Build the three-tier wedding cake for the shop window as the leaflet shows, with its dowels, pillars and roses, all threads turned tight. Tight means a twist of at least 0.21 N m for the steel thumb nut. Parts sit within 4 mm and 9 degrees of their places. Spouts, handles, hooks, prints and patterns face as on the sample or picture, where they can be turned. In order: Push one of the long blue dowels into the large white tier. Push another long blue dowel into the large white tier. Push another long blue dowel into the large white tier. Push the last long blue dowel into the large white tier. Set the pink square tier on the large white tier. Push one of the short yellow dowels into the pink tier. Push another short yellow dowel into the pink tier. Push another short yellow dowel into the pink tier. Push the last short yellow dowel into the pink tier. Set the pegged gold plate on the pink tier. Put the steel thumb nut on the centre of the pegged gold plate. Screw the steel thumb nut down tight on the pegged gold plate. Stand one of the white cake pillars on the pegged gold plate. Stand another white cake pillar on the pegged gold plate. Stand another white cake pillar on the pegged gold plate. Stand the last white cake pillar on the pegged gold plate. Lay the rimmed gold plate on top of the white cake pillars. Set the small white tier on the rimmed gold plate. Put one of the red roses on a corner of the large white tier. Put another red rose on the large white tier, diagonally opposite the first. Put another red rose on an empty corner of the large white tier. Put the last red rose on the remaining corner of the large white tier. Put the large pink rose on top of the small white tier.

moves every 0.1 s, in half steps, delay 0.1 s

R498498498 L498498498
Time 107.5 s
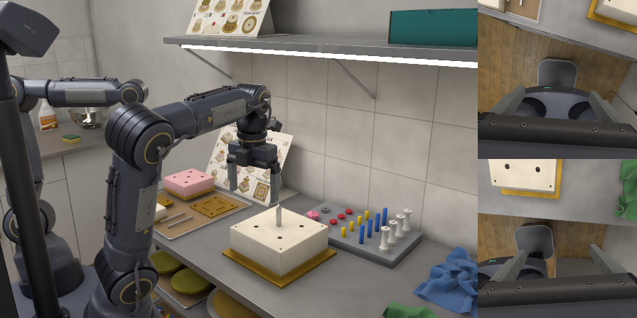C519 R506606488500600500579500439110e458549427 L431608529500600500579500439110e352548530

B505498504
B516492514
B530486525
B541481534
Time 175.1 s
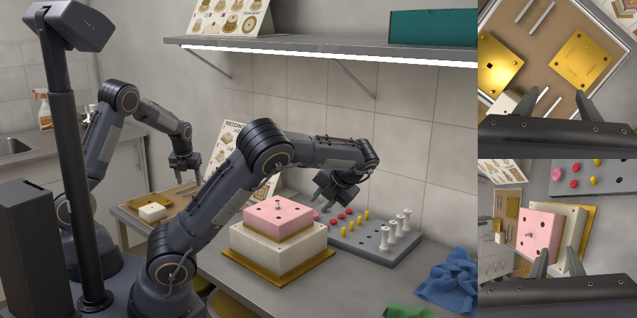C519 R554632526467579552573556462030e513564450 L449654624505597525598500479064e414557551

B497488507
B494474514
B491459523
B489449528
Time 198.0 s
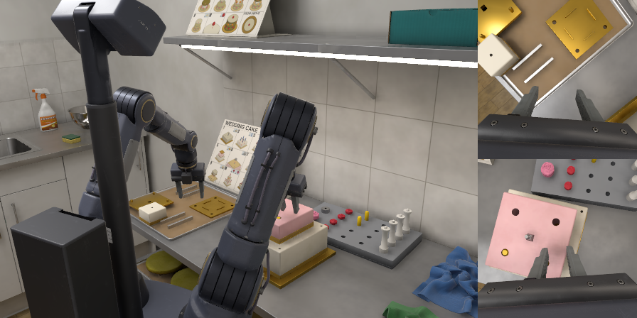C519 R538640540517593532588500452030e525552452 L454654597501597525600500495064e432556518

R587498559506500498500e536528547
R585504557506500496500
R587508557506500496500
R583510558506500498500
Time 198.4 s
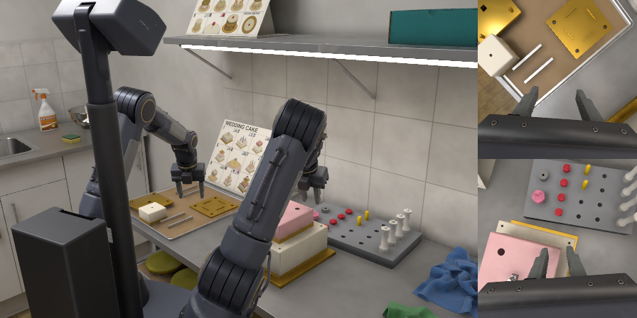C519 R559641555519592535588500452030e532559463 L454655597501597525600500495064e432556518

R583514556508500497500
R583518556508500495500
R583522556506500496500
R581528558506500496500
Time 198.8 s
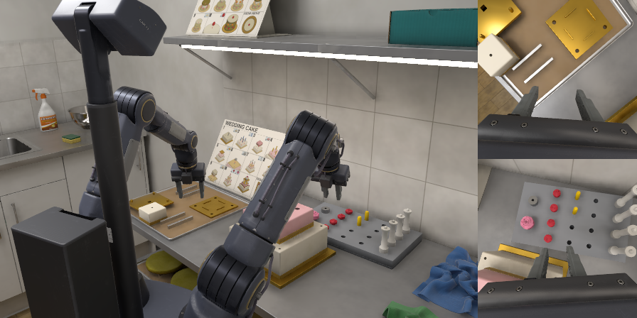C519 R575645566521590539588500452030e540570474 L454655597501597525600500495064e432556518

R579536556508500495500
R576544552
R568556547506500498500
R557564540506500498500
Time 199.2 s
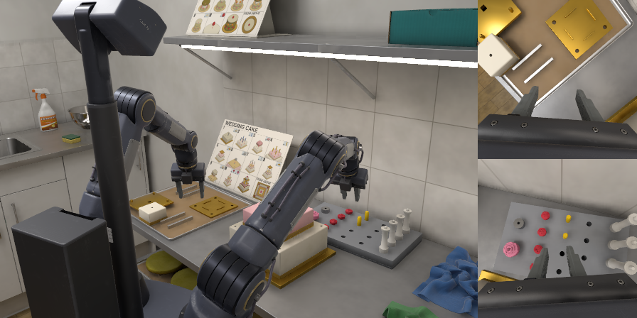C519 R593653578522588541588500452030e547587486 L454655597501597525600500495064e432556518

R532556526
R513544511504502498500
R502522502
R500506498500500498500
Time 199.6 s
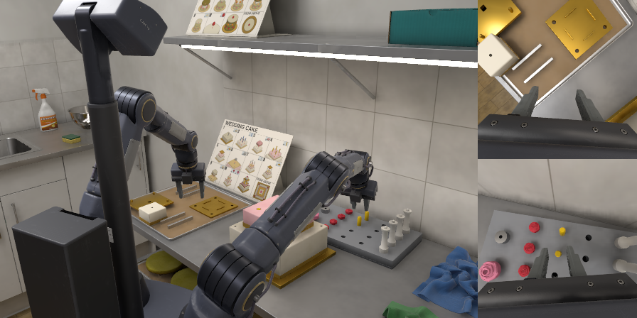C519 R599665583524587544588501452030e549596490 L454655597501597525600500495064e432556518

R498498498
hold
R498500498
R496508500
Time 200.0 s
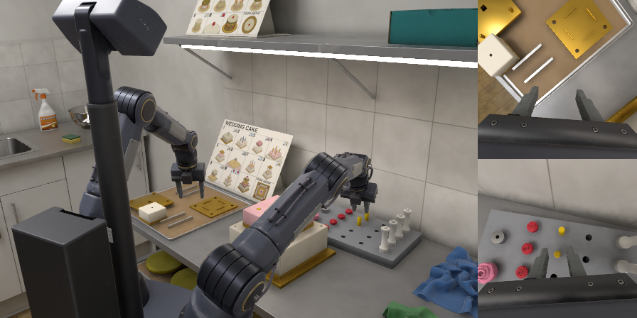C519 R600665583524587544588500452030e549596490 L454655597501597525600500495064e432556518

R496520500
R496530498
R498534498
R498528498
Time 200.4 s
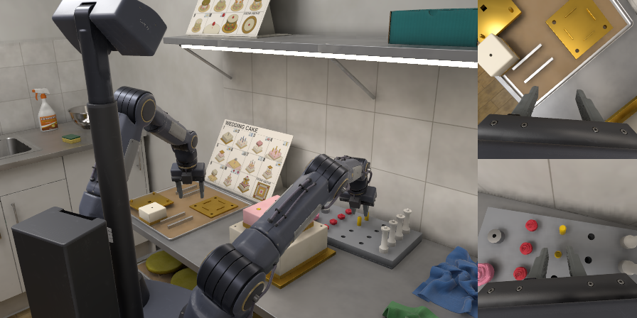C519 R599671583524587543588500452030e550598491 L454655597501597525600500495064e432556518

R498520498
R498508498
hold
hold
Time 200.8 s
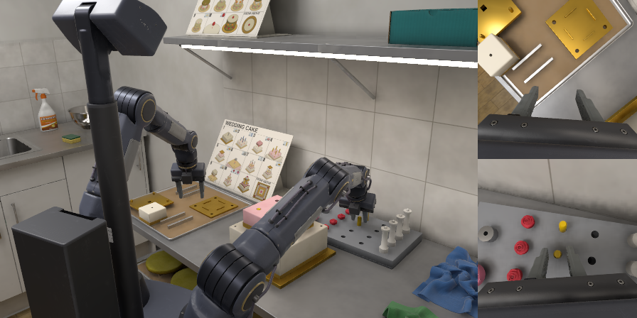C519 R599675583524587544588500452030e550600491 L454655597501597525600500495064e432556518

R498498498502500500470
hold
R498496498500500500500
hold
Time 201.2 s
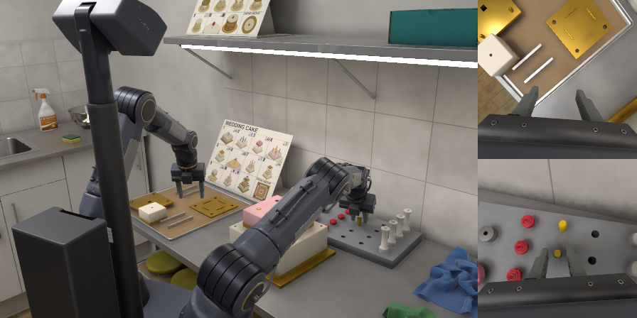C519 R599675583524587544588500452015e550599491 L454655597501597525600500495064e432556518

hold
hold
R500496498
R500482498
R498464498
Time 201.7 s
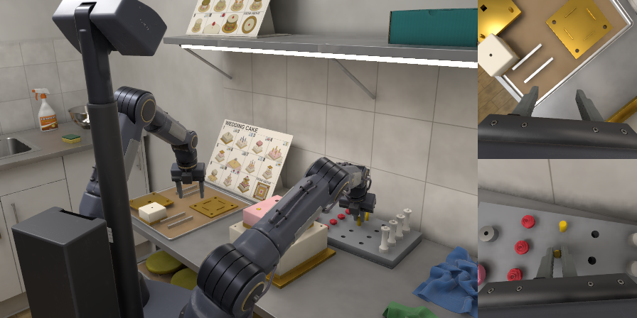C519 R599674583524587544588500452012e550599491 L454655597501597525600500495064e432556518

R492450499
R484444495
R461438489
R434432483
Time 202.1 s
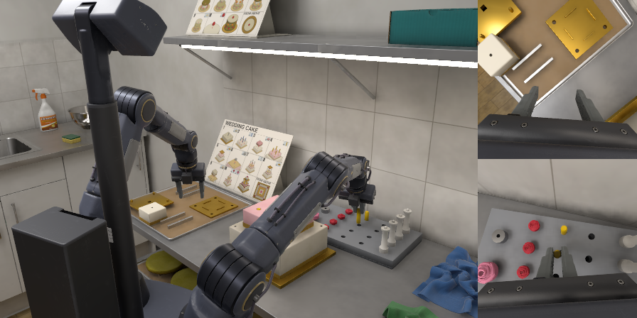C519 R597664583524587544588500452012e547590488 L454655597501597525600500495064e432556518

R420434478
R412436479
R412444479e464440471
R410444479
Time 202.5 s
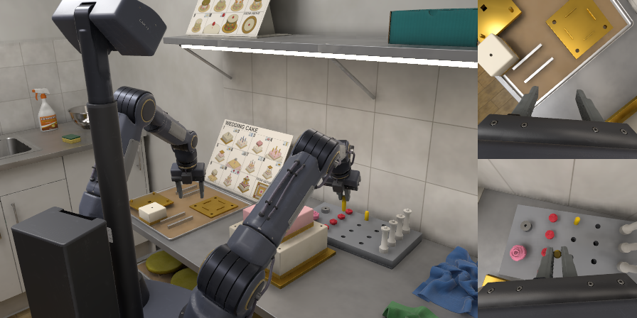C519 R580650579524586544588500452012e539574481 L454655597501597525600500495064e432556518

R408446477
R408448477
R406452475
R406454475
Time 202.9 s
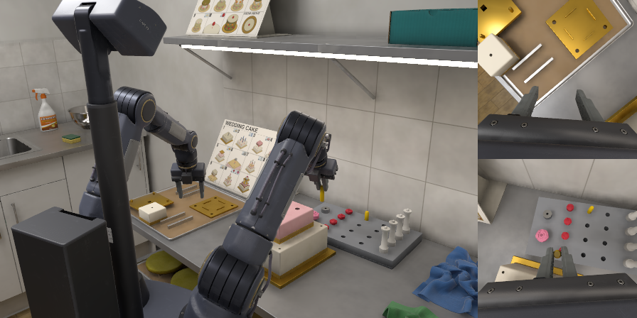C519 R557637574524586544588500452012e529563474 L454655597501597525600500495064e432556518

R404456476
R404462478
R404474478
R408486477
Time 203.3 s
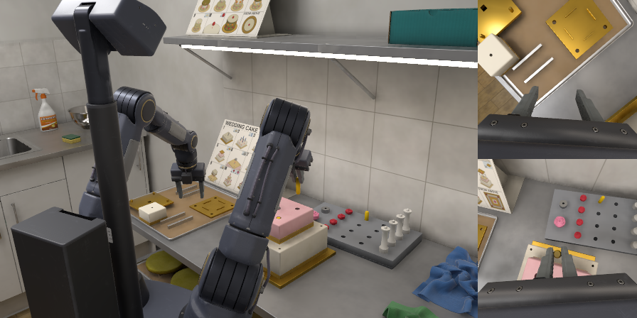C519 R539630570524586544588500452012e520555468 L454655597501597525600500495064e432556518

R438504483
R465516491
R488514495
R496504498
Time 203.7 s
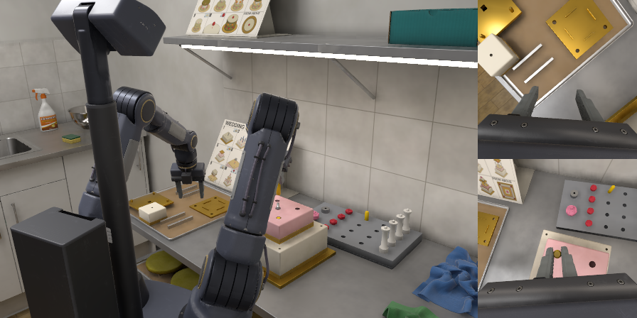C519 R528631567524587544588500452012e517554467 L454655597501597525600500495064e432556518

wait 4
R500500498
hold
hold
hold
R500512496
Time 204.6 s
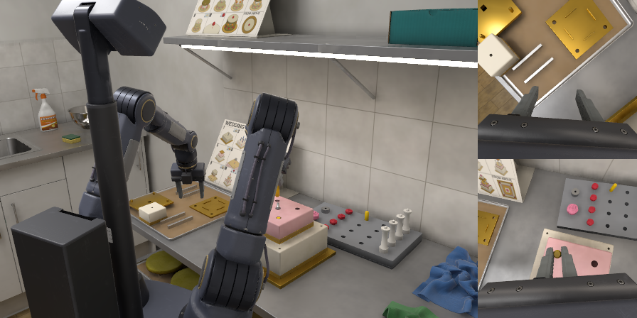C519 R527632567524587544588500452012e517554467 L454655597501597525600500495064e432556518

R500524496
R500528498
R500526498
R500532496
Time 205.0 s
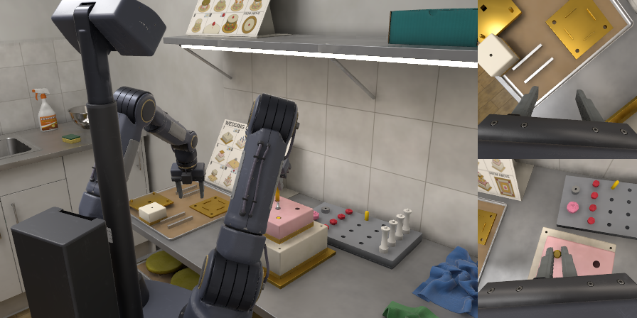C519 R528637567524587544588500452012e517555469 L454655597501597525600500495064e432556518

R500540496
R500540498
R500530498
R500518496
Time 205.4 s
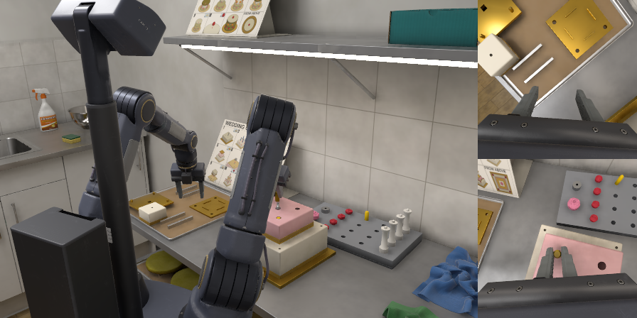C519 R528644567524586544588500452012e516556472 L454655597501597525600500495064e432556518

hold
hold
hold
R500502498498500500518
hold
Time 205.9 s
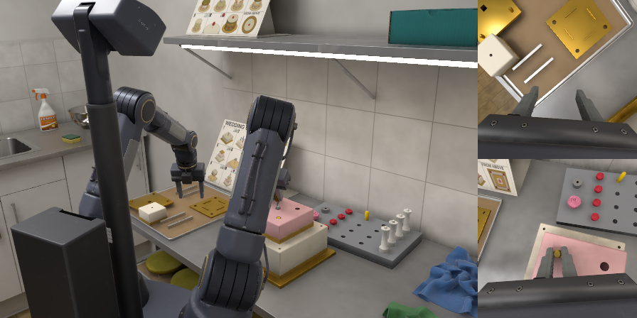C519 R528645567524586544588500452012e516556472 L454655597501597525600500495064e432556518

hold
R500502496500500500500
hold
hold
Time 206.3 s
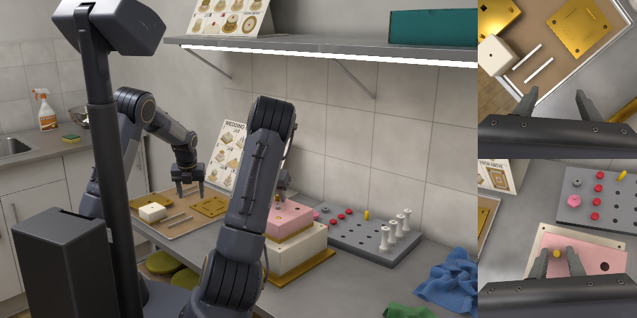C519 R528645566524587544588500452030e516556472 L454655597501597525600500495064e432556518

R502484498
R506464498
R514458495
R523470490
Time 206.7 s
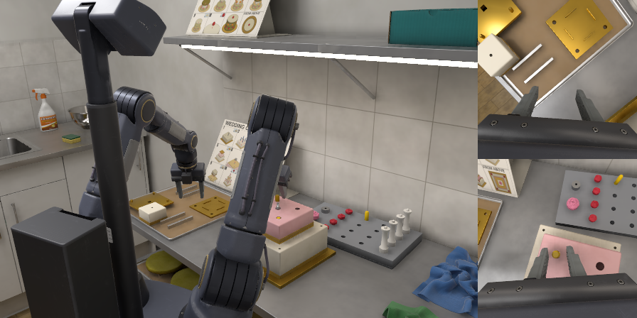C519 R529640566524587544588500452030e517555469 L454655597501597525600500495064e432556518

R523490490
R512506495
R502516498
R498518498
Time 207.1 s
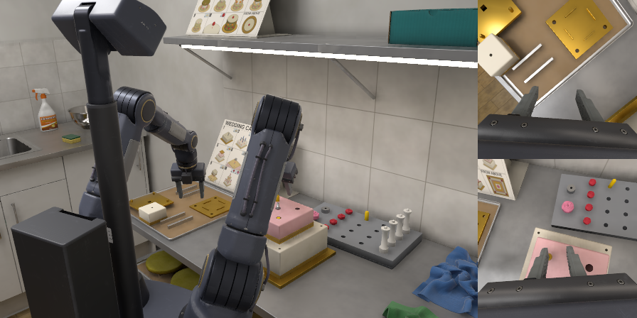C519 R532640565524587544588500452030e519555469 L454655597501597525600500495064e432556518

R498520498
R498524496
R500524498
R500524498
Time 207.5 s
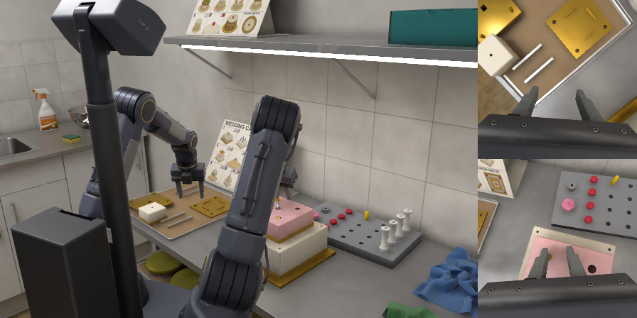C519 R532644565524586544588500452030e519556470 L454655597501597525600500495064e432556518

R498522496
hold
hold
R498494498
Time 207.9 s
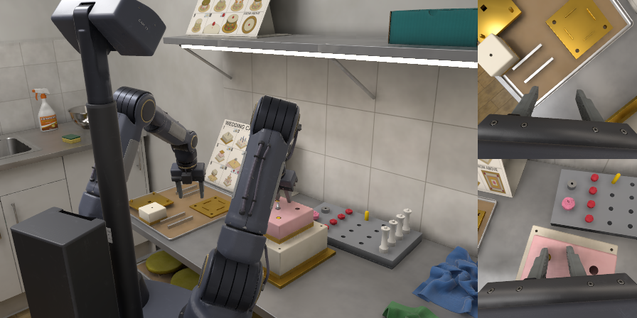C519 R532645565524586545588500452030e518556471 L454655597501597525600500495064e432556518

R504480500
R531474510502502500500
R560478519504506500500
R586492527504508498500
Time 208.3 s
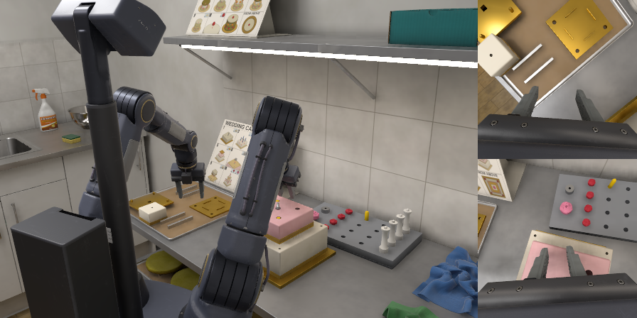C519 R542641569525586545586501450030e521557471 L454655597501597525600500495064e432556518

R599502534504508498500
R603510536506510496500
R603516536508510495500
R601518536508510495500
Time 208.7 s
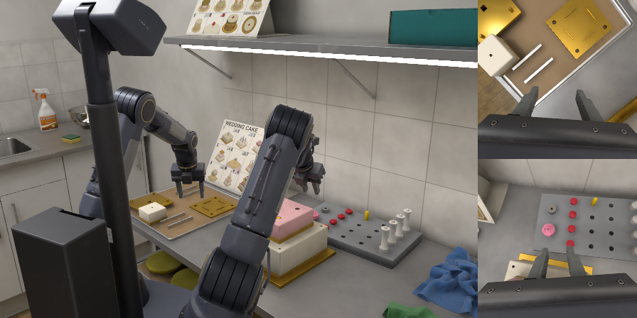C519 R564644577531583546583500444030e528564478 L454655597501597525600500495064e432556518

R605520536508512495500e543554539
R601524534506510496500
R603530534506510494500
R599534534508510493500
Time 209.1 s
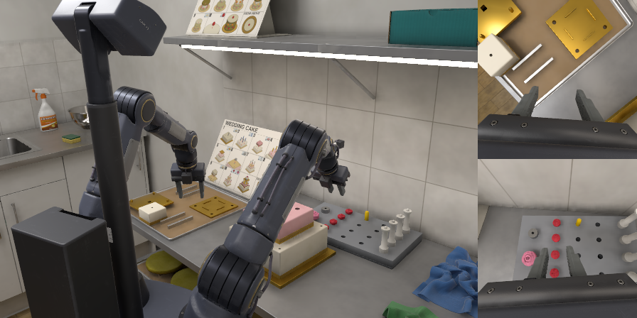C519 R584649584536581546579500438030e537577486 L454655597501597525600500495064e432556518

R595536535508510493500
R591542533506510496500
R583550530506510496500
R558550520
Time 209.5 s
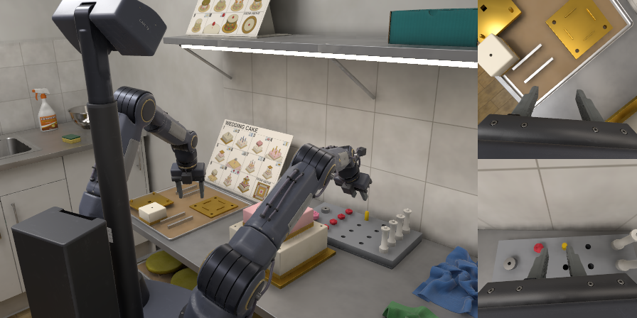C519 R606661592543578546573500432030e544596496 L454655597501597525600500495064e432556518

R529542512504504496500
R510520503
R500504500
R498498498500500500500
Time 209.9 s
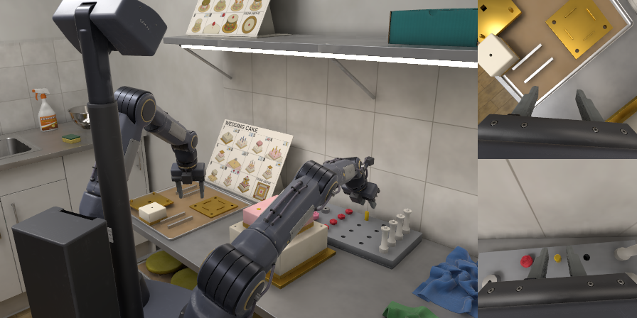C519 R609665593545576547572500431030e545604498 L454655597501597525600500495064e432556518

hold
hold
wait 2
R496496498
hold
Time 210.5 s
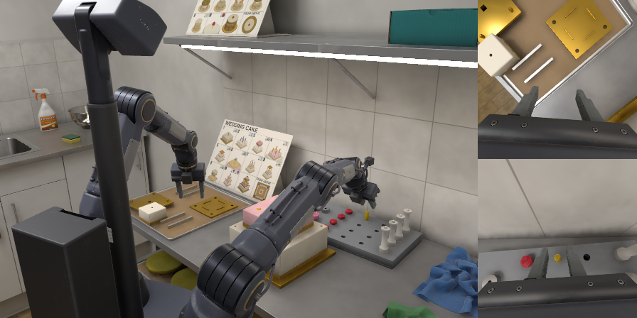C519 R609665593544577547572500431030e545604498 L454655597501597525600500495064e432556518

hold
hold
R498508498
R498520498
R498532498
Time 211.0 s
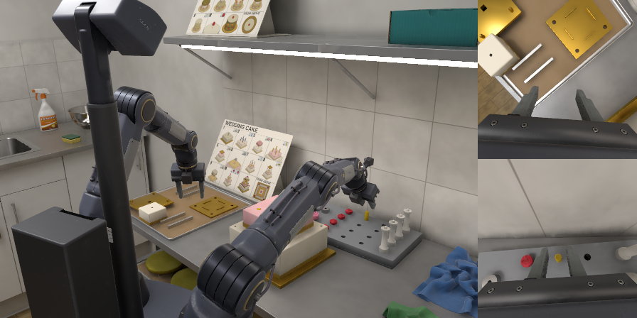C519 R609668593544577547572500431030e545605499 L454655597501597525600500495064e432556518

R498536498
R498530498
R498518496
R498506498
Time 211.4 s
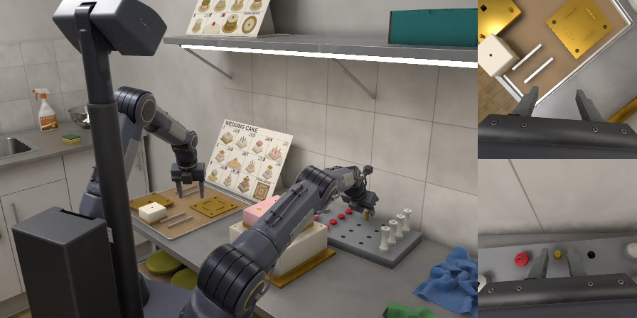C519 R609674593544577547572500431030e545608499 L454655597501597525600500495064e432556518

R498500498
hold
hold
R498498498500500500470
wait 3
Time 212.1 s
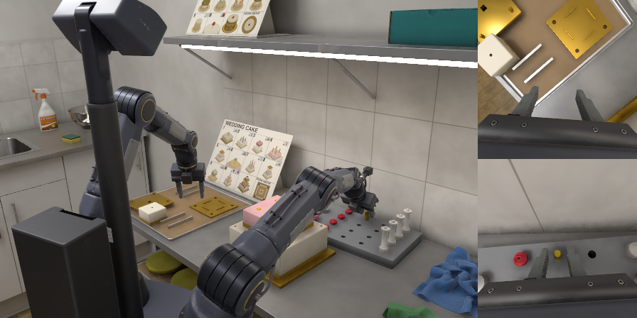C519 R609674593544577547572500431030e545608500 L454655597501597525600500495064e432556518

hold
hold
R498494496
R498480496
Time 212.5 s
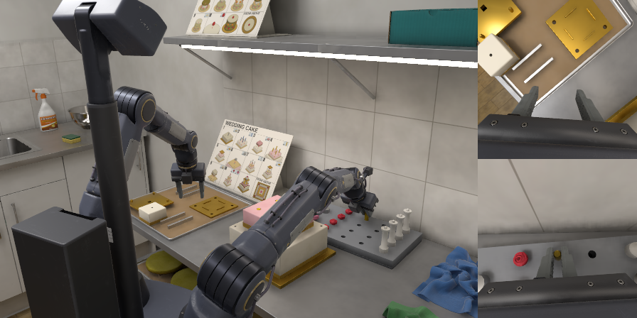C519 R609674593544577546572500431012e545608499 L454655597501597525600500495064e432556518

R498462498
R494448494
R483440489
R460436475
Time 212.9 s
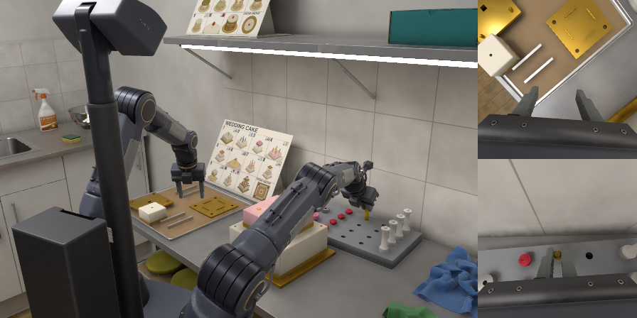C519 R607664592544577547572500431012e544601497 L454655597501597525600500495064e432556518

R437432461
R424434450
R420440448
R418442448
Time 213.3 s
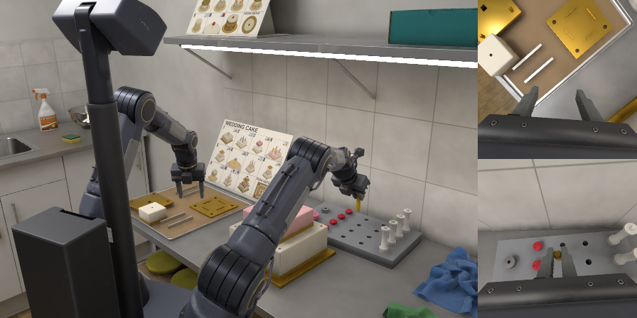C519 R594652584544576547573500431012e536577488 L454655597501597525600500495064e432556518

R418446448
R416448447e456434447
R416450447
R414452447
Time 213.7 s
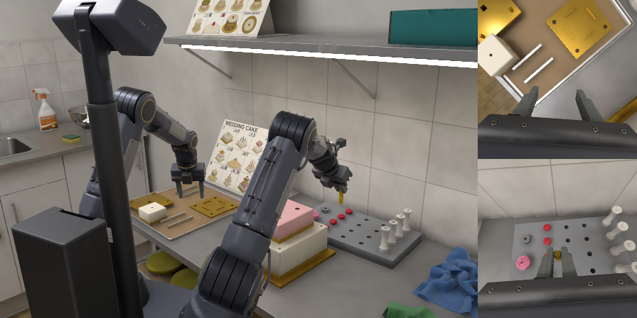C519 R577641573544576547572500431012e525562476 L454655597501597525600500495064e432556518

R412454447
R411458445
R413464445
R409472443
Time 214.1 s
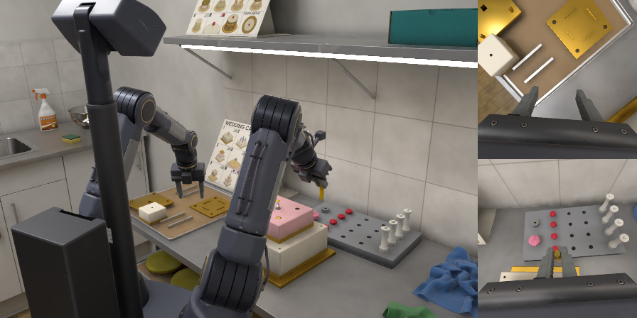C519 R558631561544576547573500431012e516552462 L454655597501597525600500495064e432556518

R414484447
R439502461
R466516481
R485516491
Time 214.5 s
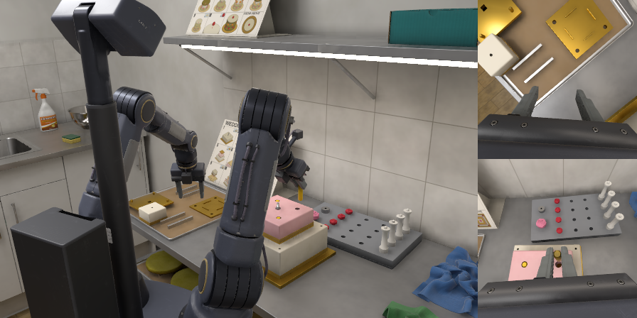C519 R543630551544576547572500431012e512549455 L454654596501597525600500495064e432557518

hold
hold
hold
R500512500
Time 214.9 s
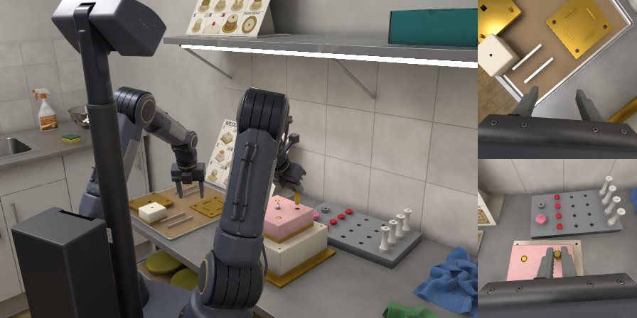C519 R542631551544577547572500431012e511549455 L454655597501597525600500495064e432556518

R500526502502500500500
R500530500
R500524498
R500532498
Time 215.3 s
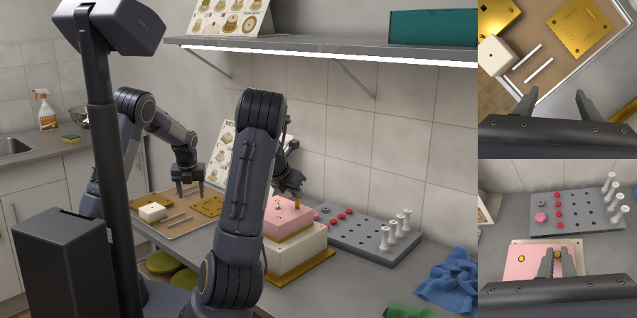C519 R542637551544576547572501431012e510549458 L454655597501597525600500495064e432556518

R500540498
R500538498
R500528498
R498516498
